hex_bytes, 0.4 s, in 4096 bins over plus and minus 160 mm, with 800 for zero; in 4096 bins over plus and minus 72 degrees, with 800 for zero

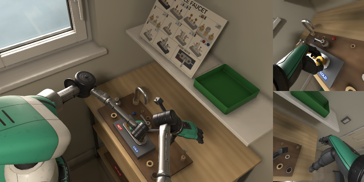R 200 909 597, 0 100 0, 95 0 31, 96, tips 15 -12 123, 21 106 124, 4 106 125, -13 107 122, -28 104 102. L 40 1147 769, 0 100 -1, 7 -1 -100, 30, tips 15 -25 124, 24 -70 126, 6 -70 125, -10 -40 61, -21 -40 55. Base. Camera 1237, 1 73 69, 100 -2 0

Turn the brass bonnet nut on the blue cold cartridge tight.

8008008008008008000008008008008008008008008008008008008008008008007F37F98047F77FAD24D7080B7D67F18008217F37FE8147FE8017FA7DA7F77FB7DD800800800
